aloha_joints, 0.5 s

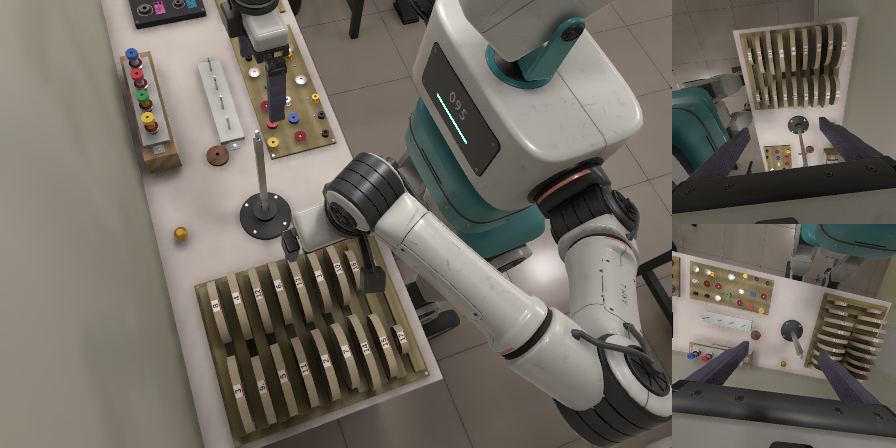R joints 134 39 -105 100 -55 98 -121, 402 -179 392, 0 0 -100, 0 100 0, 128. L joints 127 38 -101 103 -52 86 -26, 391 104 363, -5 -20 -98, 100 -1 -5, 128. Torso joints 365. Base. Camera 553 338 1057, -23 -33 -92, -92 39 8
[2.217, 0.661, -1.762, 1.800, -0.901, 1.507, -0.458, 1.00, 2.340, 0.688, -1.834, 1.745, -0.956, 1.713, -2.118, 1.00, 0.365, 0.000, 0.000, 0.000]

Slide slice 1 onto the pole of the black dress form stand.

[2.106, 0.754, -1.755, 1.861, -0.959, 1.408, 0.258, 1.00, 2.341, 0.687, -1.833, 1.742, -0.954, 1.716, -2.119, 1.00, 0.364, 0.000, 0.000, 0.000]
